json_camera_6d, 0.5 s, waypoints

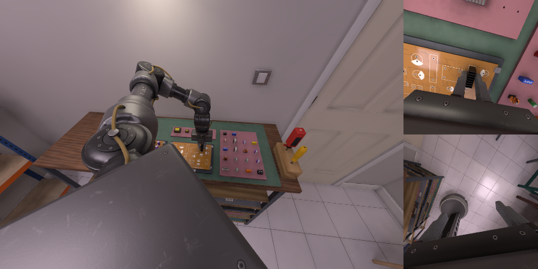R 585 354 78, 0 69 73, 59 59 -56, 110. L 2 71 803, 0 69 73, 99 7 -7, 20. Base. Head 54 47. Camera 685, 0 -69 -73
{"right": {"position": [0.585, 0.354, 0.078], "rotation": [0.809, -0.427, 0.404, 0.588, 0.587, -0.556], "gripper": 0.110}, "left": {"position": [0.002, 0.071, 0.803], "rotation": [0.102, -0.723, 0.683, 0.995, 0.075, -0.070], "gripper": 0.020}, "base": [0.000, 0.000, 0.000], "head": [0.942, 0.813]}

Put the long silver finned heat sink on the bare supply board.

{"right": {"position": [0.585, 0.354, 0.078], "rotation": [0.809, -0.426, 0.404, 0.588, 0.588, -0.556], "gripper": 0.110}, "left": {"position": [-0.001, 0.036, 0.795], "rotation": [0.308, -0.691, 0.654, 0.951, 0.224, -0.211], "gripper": 0.020}, "base": [0.000, 0.000, 0.000], "head": [0.939, 0.813]}
